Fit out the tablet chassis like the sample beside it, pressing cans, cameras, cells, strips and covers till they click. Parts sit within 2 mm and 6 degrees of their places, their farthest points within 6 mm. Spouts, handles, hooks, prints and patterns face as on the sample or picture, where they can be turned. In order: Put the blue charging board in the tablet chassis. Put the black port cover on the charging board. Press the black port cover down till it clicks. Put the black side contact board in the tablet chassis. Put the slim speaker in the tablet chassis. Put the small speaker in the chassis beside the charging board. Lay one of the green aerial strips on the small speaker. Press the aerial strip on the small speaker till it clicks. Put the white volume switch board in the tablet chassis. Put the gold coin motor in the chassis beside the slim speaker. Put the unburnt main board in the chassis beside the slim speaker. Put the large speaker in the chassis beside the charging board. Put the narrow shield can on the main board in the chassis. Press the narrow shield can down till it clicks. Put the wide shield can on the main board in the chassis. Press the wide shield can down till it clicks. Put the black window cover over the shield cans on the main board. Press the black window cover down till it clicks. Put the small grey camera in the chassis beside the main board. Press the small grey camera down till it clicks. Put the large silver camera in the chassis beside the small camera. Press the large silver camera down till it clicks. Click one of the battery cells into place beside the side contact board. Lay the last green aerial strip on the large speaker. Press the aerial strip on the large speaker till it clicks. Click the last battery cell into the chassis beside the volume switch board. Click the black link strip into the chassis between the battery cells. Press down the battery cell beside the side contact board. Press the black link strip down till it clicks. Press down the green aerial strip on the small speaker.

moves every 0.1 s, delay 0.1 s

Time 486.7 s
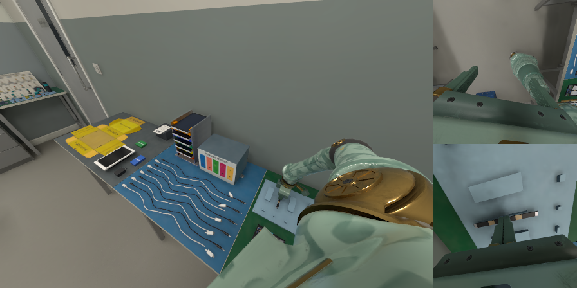C537 R588680369499600501445500416000e593563330 L378590227500600499578500562110e386537155

hold
R500498500
R500495499
R500489493
R500484485
R501487473
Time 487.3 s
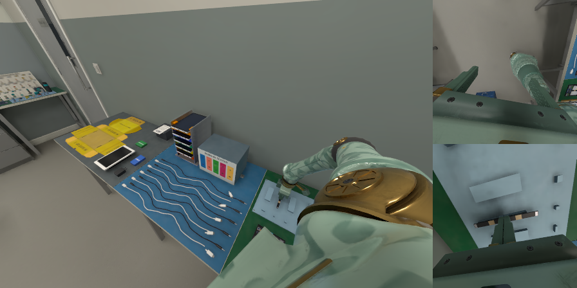C537 R588678368499600501445500416000e594561330 L378590227500600499578500562110e386537155

R502493461
R502497451
R501499447
R501500444500499500500
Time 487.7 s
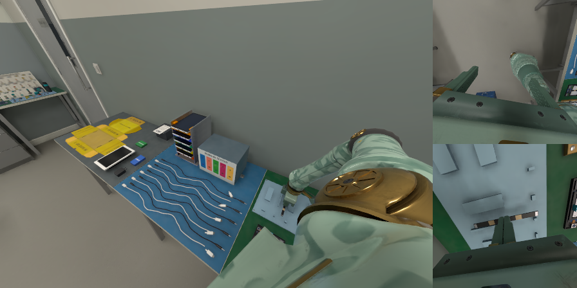C537 R588674356499600501445501416000e601552327 L378590227500600499578500562110e386537155

R501500443
R501499444
R501499445
R501500445
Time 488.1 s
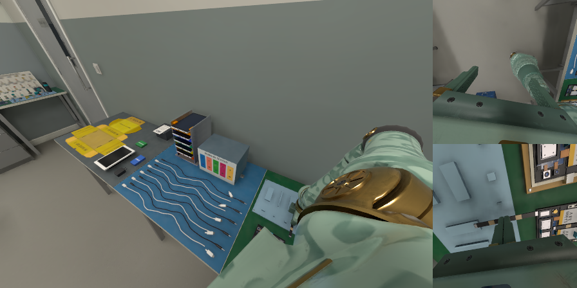C537 R589674330499600501446500416000e604549324 L378590227500600499578500562110e386537155

R500500445
R500499445
R500499446
R500500445499499501500
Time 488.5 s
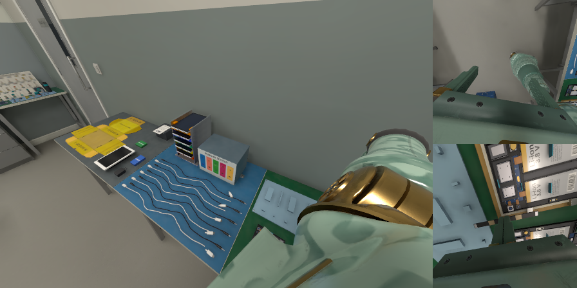C537 R589674306500600501446500416000e606550322 L378590227500600499578500562110e386537155

R500500446
R501501452
R501503461
R500505473e497518494
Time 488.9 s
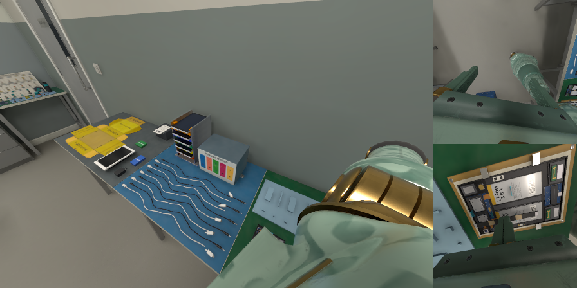C537 R590674285499600500447499415000e607557318 L378590227500600499578500562110e386537155

R500507484
R500505493
R501502498500500499500
hold
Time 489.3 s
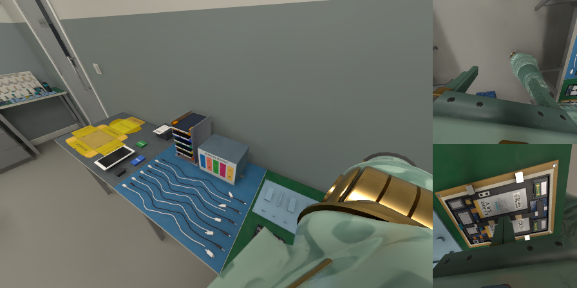C537 R590677276499600500447499415000e606564316 L378591227500600499578500562110e386537155

hold
hold
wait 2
R500503500
R500507500
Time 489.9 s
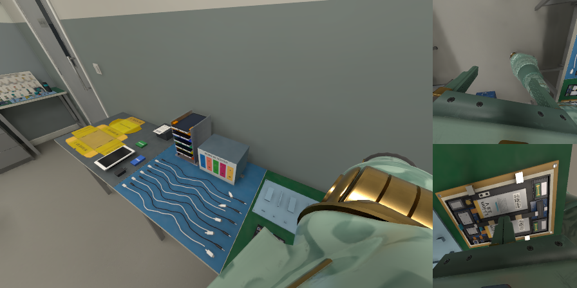C537 R590677277500600500447500415000e606564316 L378591227500600499578500562110e386537155

R500508500
R500506500
R500504499
R500505500
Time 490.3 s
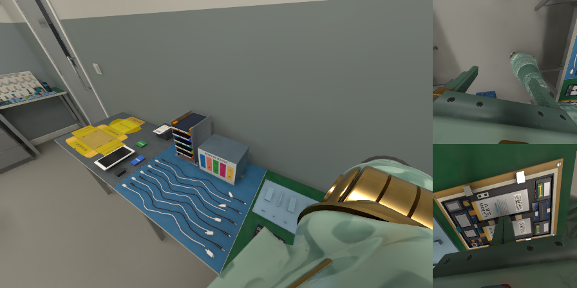C537 R590680277500600500447500415000e605566316 L378591227500600499578500562110e386537155

R501509500
R500514500
R500516500
hold
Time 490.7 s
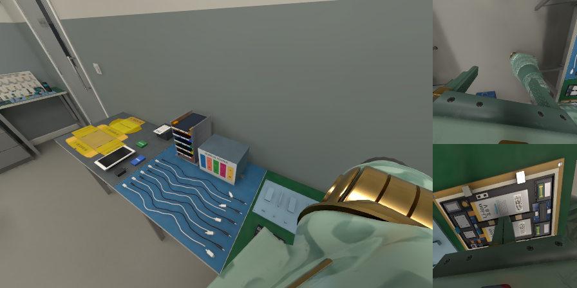C537 R591680277500600500447500415000e606567316 L378591227500600499578500562110e386537156

R500511501
R500505501
R500504501
hold
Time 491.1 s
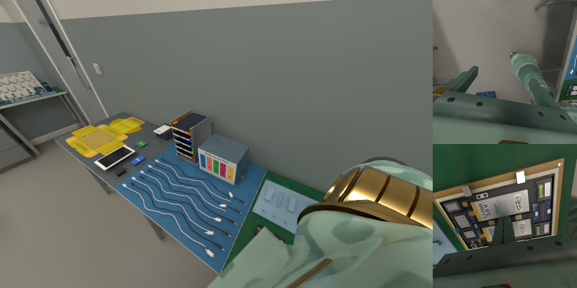C537 R590680277500600500447500415000e605566315 L378591227500600499578500562110e386537156

hold
R500502500500500500512
R500501500
R500498500
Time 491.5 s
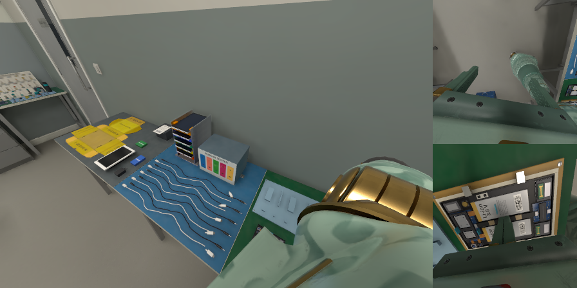C537 R590680277500600500447500415000e605566315 L378591227500600499578500562110e386537156

R500493501500499500500
R500490500500494500500
R500490499500488500540
R499491498500479500540
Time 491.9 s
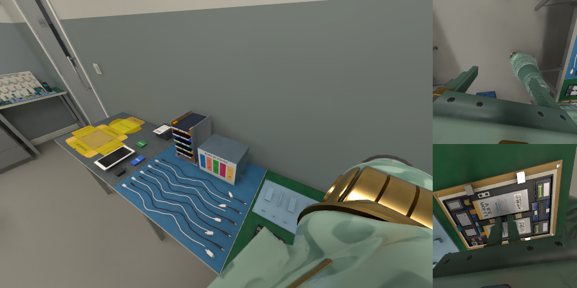C537 R590678277500600500449500414012e606565316 L378590227500600499578500562110e386537155

R499493498500470500540
R498495497500463500540
R498497497500459500529
R497499497499457500500
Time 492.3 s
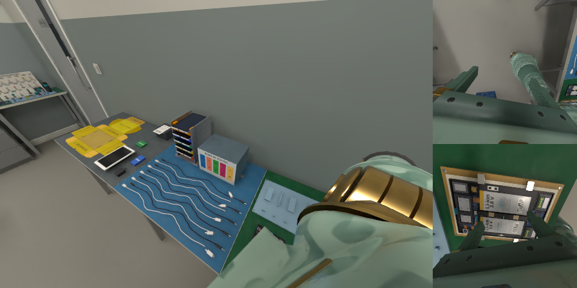C537 R590675276500600500487500401092e605563317 L378590227500600499578500562110e386537155

R498500496499456500500e494505505
R498500496500456500500
R498500498500457500500
R498500497500458500500
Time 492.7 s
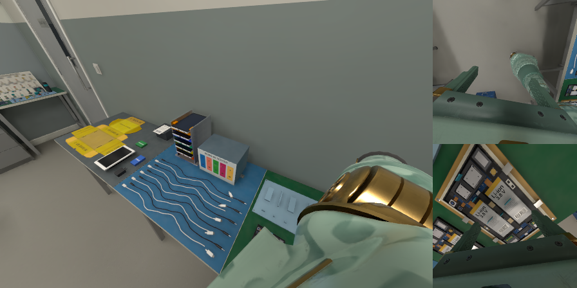C537 R589675274500600500548500412110e604565318 L378591227500600499578500562110e386537155

R498499497500457500500
R498498496500456500500
R498498497500457500500
R498497497500457500500e499501501
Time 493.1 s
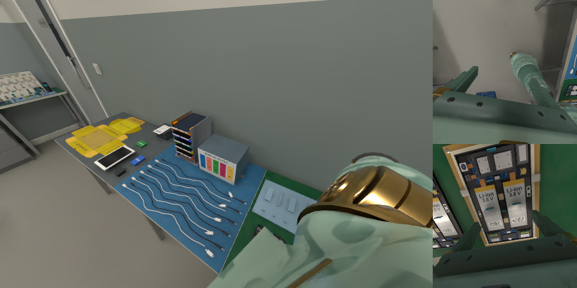C537 R588675273500600500590500457110e602566319 L378591227500600499578500562110e386537155

R498496496500457500500
R499496496500457500500e502499499
R498497497500457500500e503499497
R498496497500457500500
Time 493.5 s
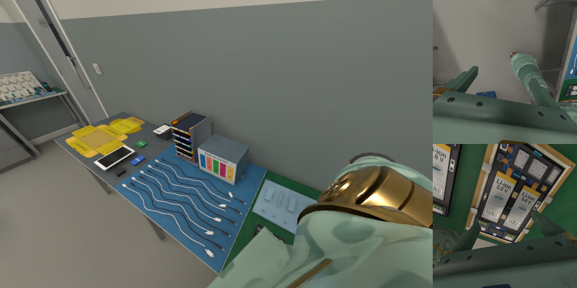C537 R587673272500600500599500510110e602567320 L378590227500600499578500562110e386537155

R498496497500457500500
R498496497499457500500e500500500
R498497497499457500500e502499498
R498496496500457500500
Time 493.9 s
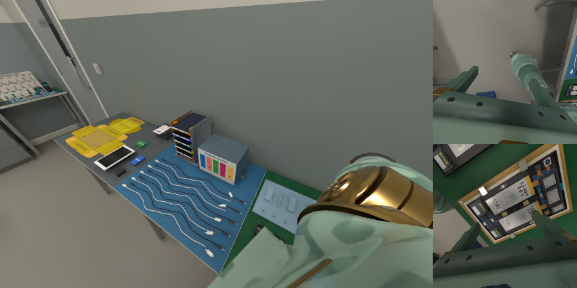C537 R586671270500600500569500572110e602566319 L378590227500600499578500562110e386537155

R498496496500456501500e501500498
R498496497500456500500e501499499
R499496497500457500500e501499499
R498497497500457500500
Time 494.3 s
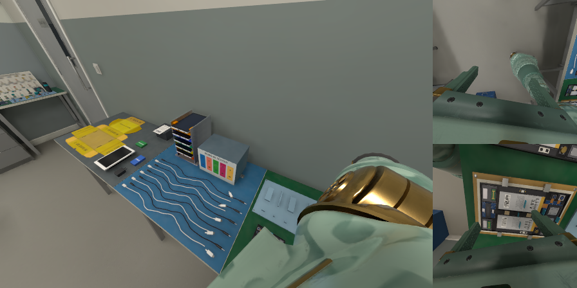C537 R586670269500600500513500599110e602566319 L378590227500600499578500562110e386537155

R498497497499457500500e501500499
R497496497499456500500
R498496496500457500500
R498497497500463500500
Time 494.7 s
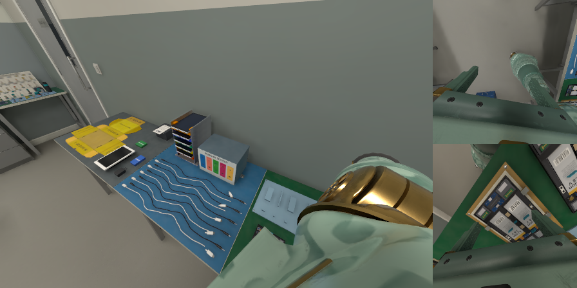C537 R585668267500600500453500588110e603566319 L378590227500600499578500562110e386537155

R499497498500470500500
R499498498500479500500
R499499499500487500500
hold
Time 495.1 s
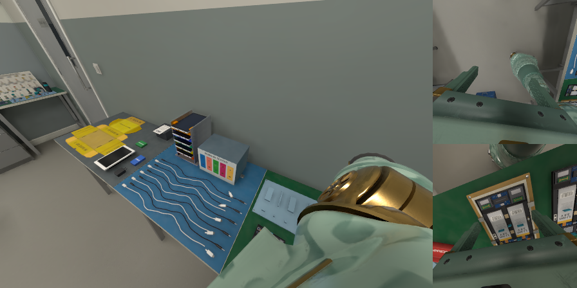C537 R584667266500600500419500559110e601567320 L378590227500600499578500562110e386537155

hold
R501500500500500500500
hold
hold
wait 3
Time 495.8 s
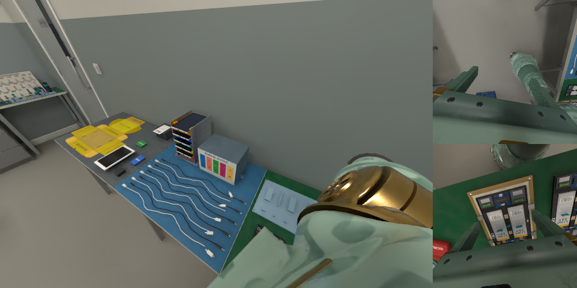C537 R584667266500600500416500554110e601567320 L378590227500600499578500562110e386537155

R499512515500500500460
R499524530500499500460
R499528535500499500460
R499523528500499500460
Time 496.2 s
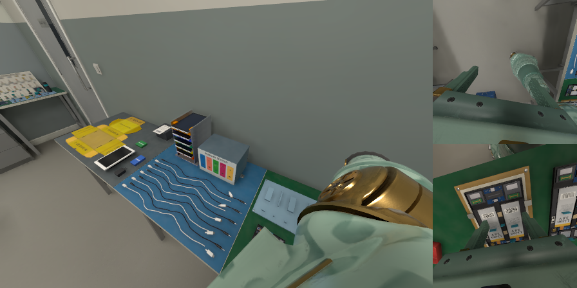C537 R584674274500600500416500554061e600567321 L378590227500600499578500562110e386537156

R499512516500499500460
R500504506500500500468
hold
hold
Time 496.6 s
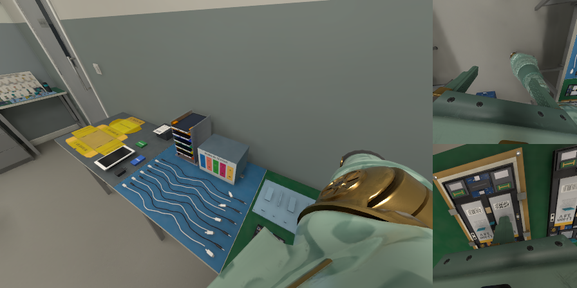C537 R583678280500600500416500554000e598567323 L378590227500600499578500562110e386537156

hold
hold
hold
hold
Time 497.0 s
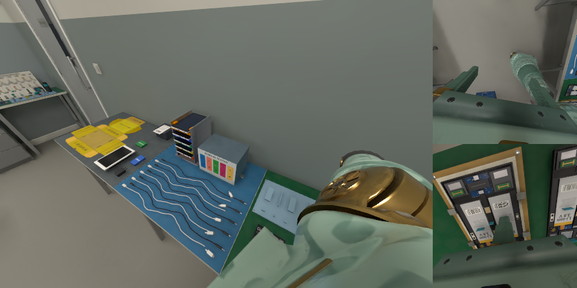C537 R583678280500600500416500554000e598568323 L378590227500600499578500562110e386537155

R500501500
R500504499
R500505499
R500506500
R500510500
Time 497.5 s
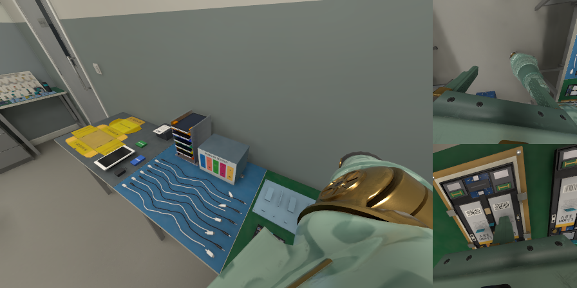C537 R584680280500600500416500553000e598569323 L378590227500600499578500562110e386537155

R500514500
R500516500
hold
R500511500
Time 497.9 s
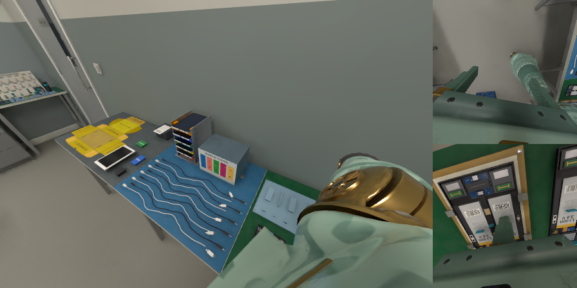C537 R585681280500600500416500554000e598570323 L378591227501600499578500562110e387537156

R500505500
R500504500
hold
hold
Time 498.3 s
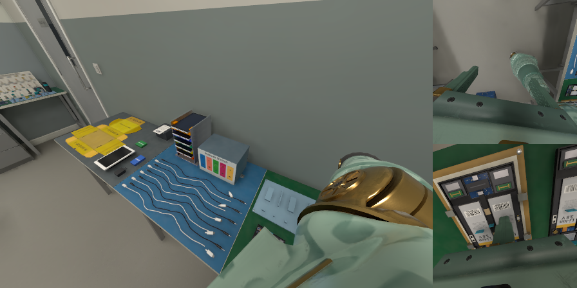C537 R584680280500600500415500553000e598569323 L378590227500600499578500562110e386537155

R500499500
R500492498500500500540
R501481485500500500540
R501472471500501500540
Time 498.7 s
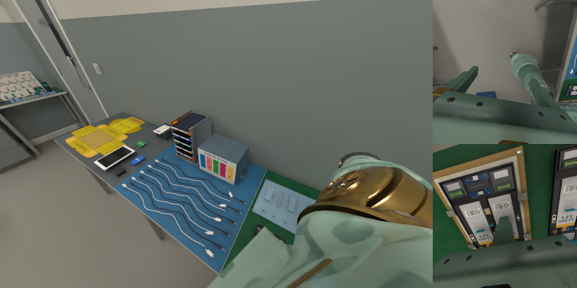C537 R583679279500600500416500553009e598568323 L378590227500600499578500562110e386537155

R502470465499502500540
R500476472500501500540
R500487484500500500532
hold
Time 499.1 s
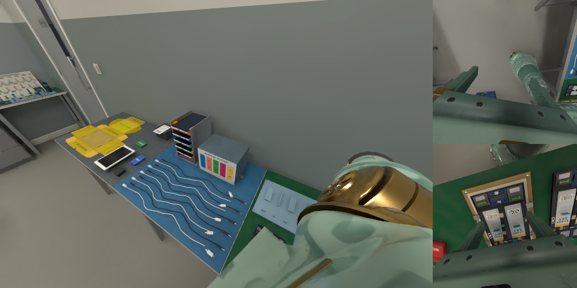C537 R584668268500600500416500555089e601567320 L378590227500600499578500562110e386537156

hold
R500500500
hold
hold
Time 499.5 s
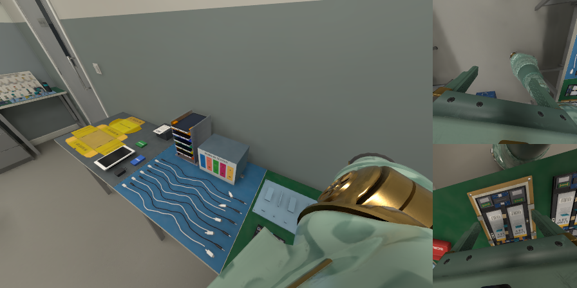C537 R584667266500600500416500555110e601567320 L378590227500600499578500562110e386537155

hold
R500500499
hold
hold
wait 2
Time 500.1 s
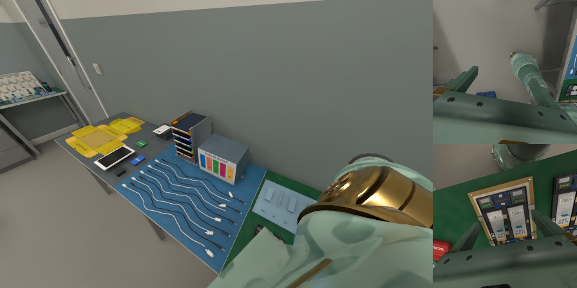C537 R584667266500600500416500555110e601567320 L378590227500600499578500562110e386537155

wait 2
R500500501500505500500
R501501502500511500460
R503503503500519500460
R505505504500527500460
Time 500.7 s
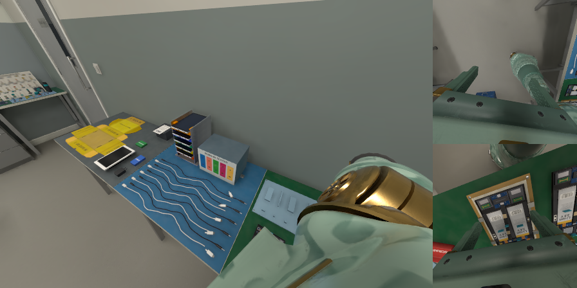C537 R584668267500600500422500563089e602567320 L378590227500600499578500562110e386537155

R506506506500534499460
R506506507500537499461
R506506507500538500500
R506507506500539500500
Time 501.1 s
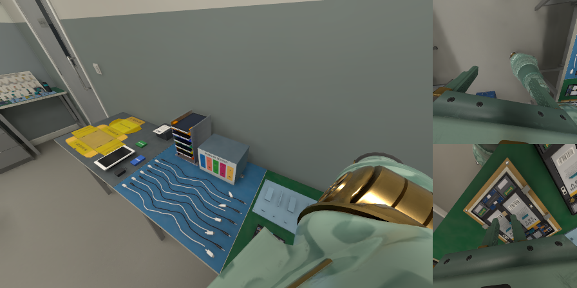C537 R586670269501600500461501592025e603566319 L378590227500600499578500562110e386537155

R505507506500539500500
R506506507499538500500
R506506507499539500500
R506506507500538500500
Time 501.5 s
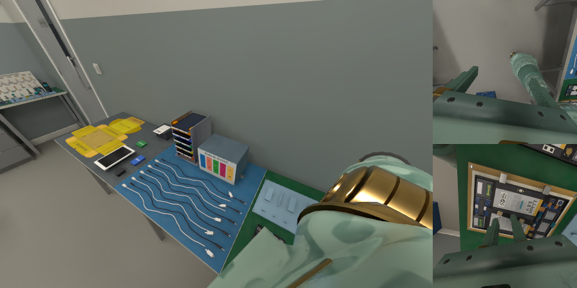C537 R588673271500600499509501600025e605564318 L378590227500600499578500562110e386537155

R505505505500533500500
R504504504500527500500
R502503503500518500500
R501502502500511500500
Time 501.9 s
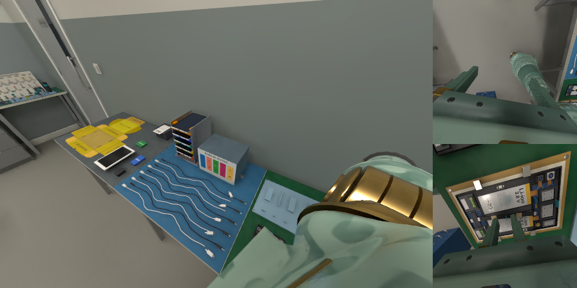C537 R591675274499600498558502582025e606563317 L378590227500600499578500562110e386537155

R501501501500505500500
hold
hold
hold
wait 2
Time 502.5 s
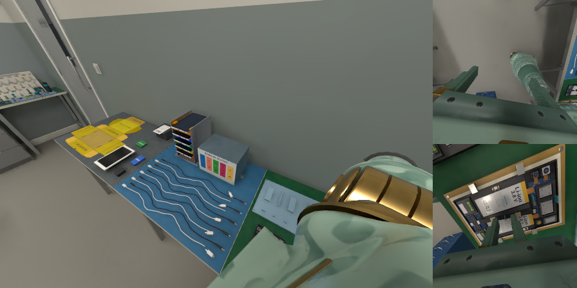C537 R591676274499600498563502578025e606563316 L378590227500600499578500562110e386537155

hold
R500501500500500499486
R500502500
R500504500500500499500
R500506500
R500507500
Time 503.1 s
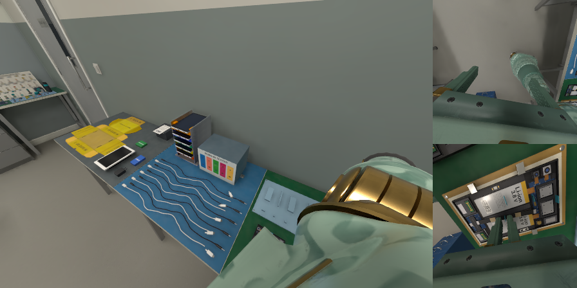C537 R591677274500600498563501578011e606564316 L378590227500600499578500562110e386537155

R500506500
R500503500
R500501500
hold
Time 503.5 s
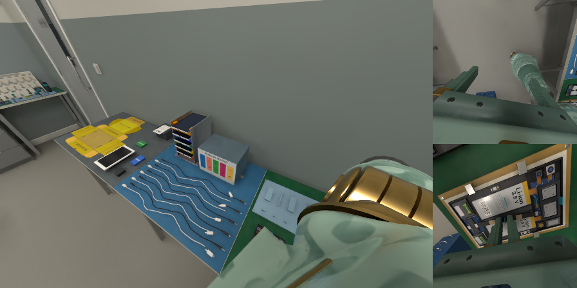C537 R591679274500600498563501578011e605566316 L378590227500600499578500562110e386537155

hold
R500500500500500500488
hold
hold
hold
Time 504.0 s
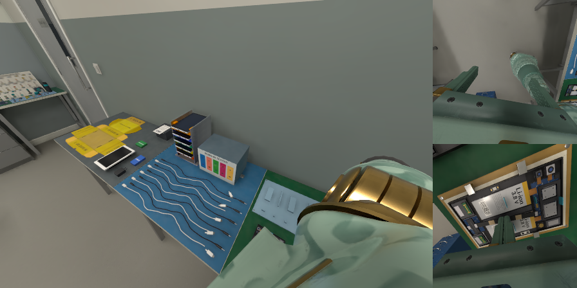C537 R591679275500600498563501578000e605566316 L378590227500600499578500562110e386537155

hold
R500498500
R500496500500499500500
R499495502500496500500
R498496504501493501500
R498496505501492501500
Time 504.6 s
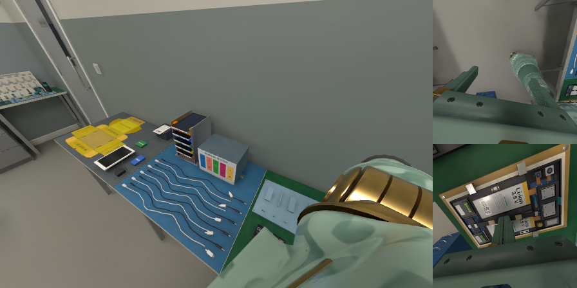C537 R591678275500600498561501579000e605565316 L378590227500600499578500562110e386537155

R498496504501493500500
R499498502501496500500
hold
hold
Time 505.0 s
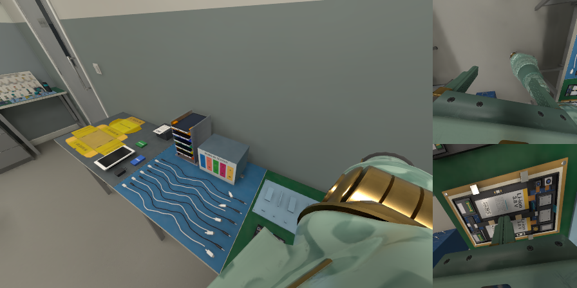C537 R590677276500600500553500585000e605564317 L378590227500600499578500562110e386537155

hold
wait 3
R500503500
R500507500
R500507500
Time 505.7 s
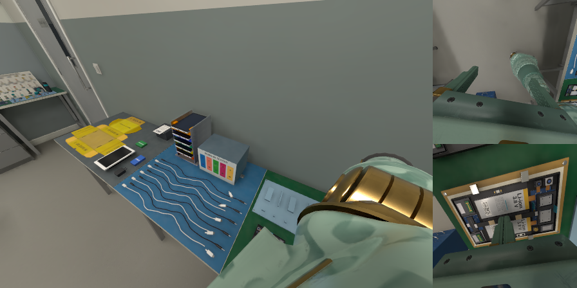C537 R590678276500600500553500585000e605564317 L378590227500600499578500562110e386537155

R500505500
R500505499
R500506499
R500510500
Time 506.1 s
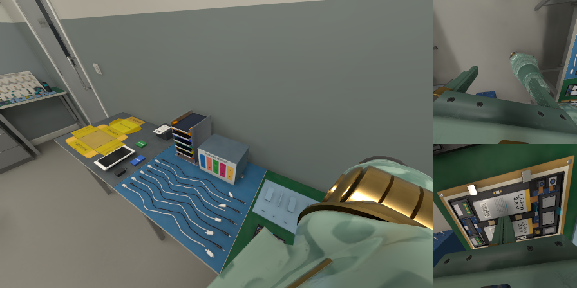C537 R590680276500600500553500585000e605566316 L378590227500600499578500562110e386537155

R500515499
R500517500
hold
R500511500
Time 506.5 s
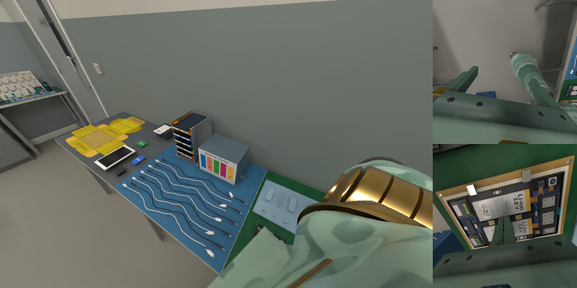C537 R591680276501600500553500585000e606567316 L378591227501600499578500562110e387537156

R500506500
R500505500
hold
hold
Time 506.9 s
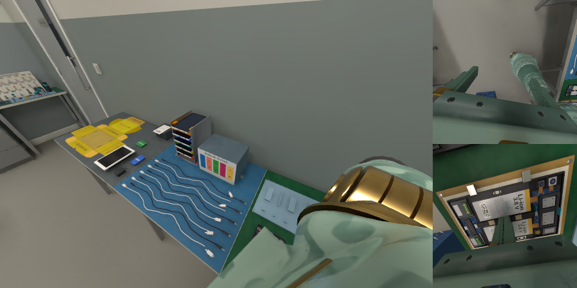C537 R590680276500600500553500585000e605566316 L378590227500600499578500562110e386537155

R500502499500500501512
R500500499
R500498499
R500494500
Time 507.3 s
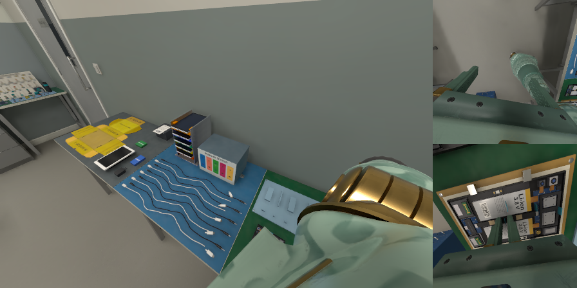C537 R590680276499600500553501585012e604567316 L378590227500600499578500562110e385537155

R500490501
R500488499
R500490494
R499493486500499500488
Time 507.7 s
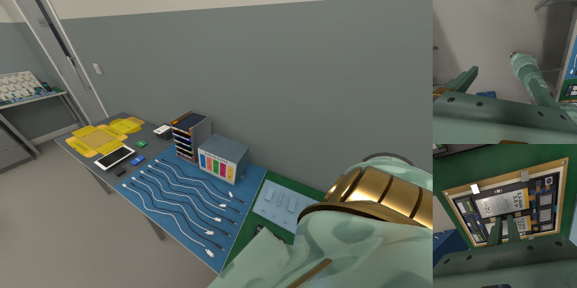C537 R590676276499600500553500585012e606564317 L378590227500600499578500562110e386537155

R498496473500498500500e498513494
R497498463500498500500
R497500461500498500500
R498502464500498500500
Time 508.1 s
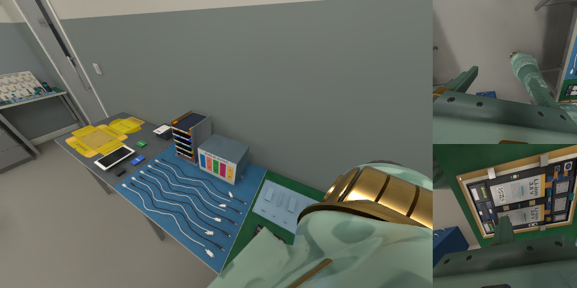C537 R589675264500600500551500586000e605568314 L378590227500600499578500562110e386537155

R499505473
R499506484
R499504493
hold
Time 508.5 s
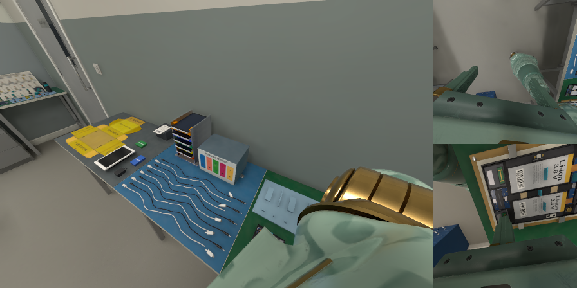C537 R589677254499600500550500587000e605575308 L378590227500600499578500562110e386537156

hold
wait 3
R501500501
hold
hold
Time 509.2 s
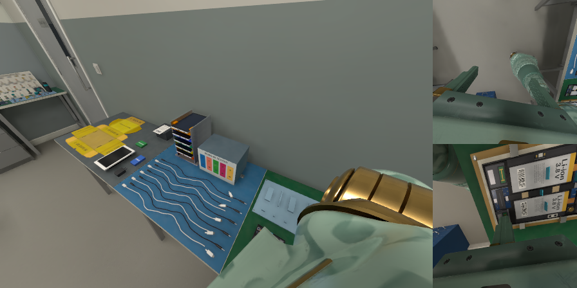C537 R589677254500600500550500587000e604576308 L378590227500600499578500562110e386537155

hold
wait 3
R500504500
R500507500500499500500
R499508500
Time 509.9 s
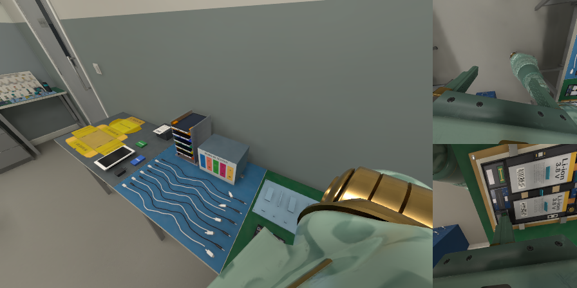C537 R589678254500600500550500587000e604576308 L378590227500600499578500562110e386537155

R500506500
R501503500500502500500
R502501501500504500500
R502501501500504500500
